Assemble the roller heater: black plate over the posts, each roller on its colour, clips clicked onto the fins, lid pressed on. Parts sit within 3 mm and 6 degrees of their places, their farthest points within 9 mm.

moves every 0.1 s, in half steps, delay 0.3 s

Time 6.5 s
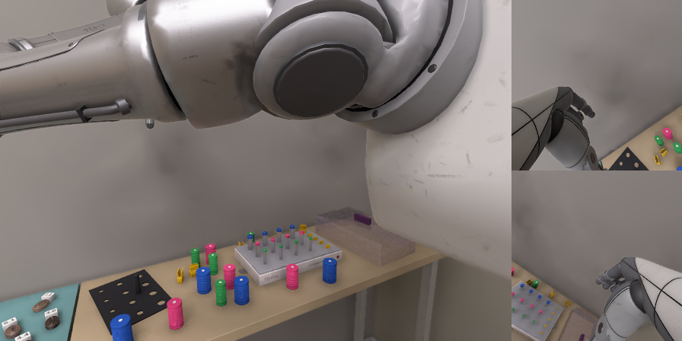C512 R561486443500600500457500590104t509490633i525612635m507613635r489613631e653456444 L438507416500600500542500409066t509506634i516394635m506453581r489456571e415499321

L478602495502538501500t502491500i500511500
L478606495502540501500t502490500i500511500
L478606495502538501500t502491500i500511500
L480606496501538498500t502491500i500511500
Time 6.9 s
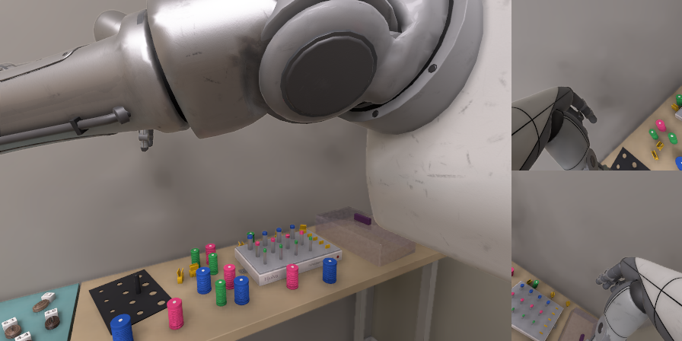C512 R561486443500600500457500590104t509490633i525612635m507613635r489613631e653456444 L435522416500600499525499403047t511494634i516408635m506453581r489456571e416507314

L480606496500538500500t501492500i500505500
L479604498500538500500t501493500i500505500
L479604498502540501500t502492500i500504500
L480604496502540501500t500498499i501507499m500500499
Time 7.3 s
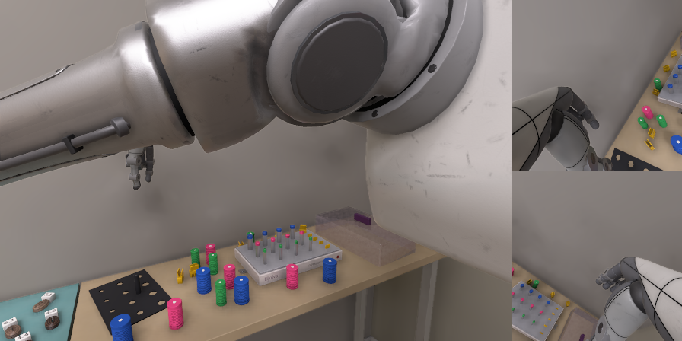C512 R561486443500600500457500590104t509490633i525612635m507613635r489613631e653456444 L430544415500600500497500400029t513483634i516421636m506453580r489456571e418516305

L478606495502538501500t501485496i502519495m500500497r500500498
L480606496500538500500t500499500i499500500m500499500r500501500
L480602496500538500500t500498500i499500500
L482594497501536503500t500490498i501507498m500500499r500500499
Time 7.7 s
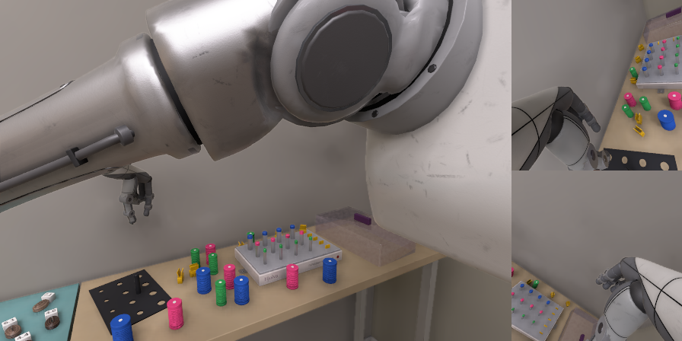C512 R561486443500600500457500590104t509490633i525612635m507613635r489613631e653456444 L426566415500600500470500405018t515474634i517427635m507453580r489456571e420523304

L484582498501532503500t500501501i500495501m500500501r500500501
L490558498501524503500
L494534498500514500500r500500501
L499514497499506502500
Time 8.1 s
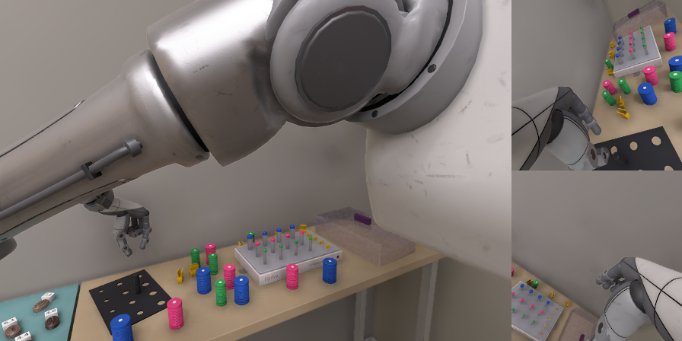C512 R561486443500600500457500590104t509490633i525612635m507613635r489613631e653456444 L421588414501600500446500416009t516468633i517434634m507453580r489457571e423530310

Li499499500
hold
hold
hold
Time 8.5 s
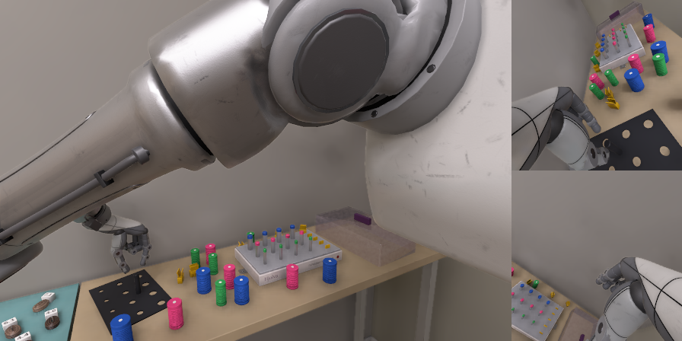C512 R561486443500600500457500590104t509490633i525612635m507613635r489613631e653456444 L419597414501600500436500423014t515471634i517428635m507453581r489457571e425533314

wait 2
L503496499
hold
L501496498
hold
Lt500499500
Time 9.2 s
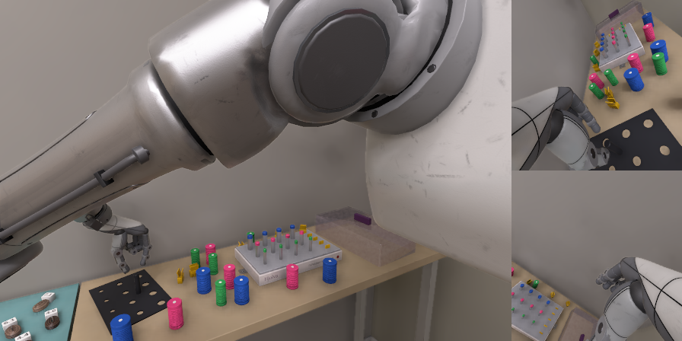C512 R561486443500600500457500590104t509490633i525612635m507613635r489613631e653456444 L419597414500600500436500423015t515471634i516427635m507453581r489457571e425533314

L503502499t501496500i500504500
L503512499t501495500i500505500
L503524499t501495500i500505500
L503536499t501496500i501505500
L501536498t501496500i501505500
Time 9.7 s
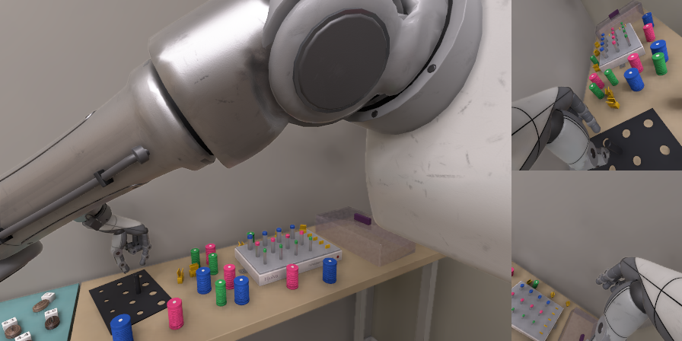C512 R561486443500600500457500590104t509490633i525612635m507613635r489613631e653456444 L419597414500600500436500423014t515470634i516428635m507453581r489457571e425533314

L501526498t501496500i501505500
L503512499t501496500i500505500
Lt500501500i500501500
Lt501488496i502512495m500500498r500500499
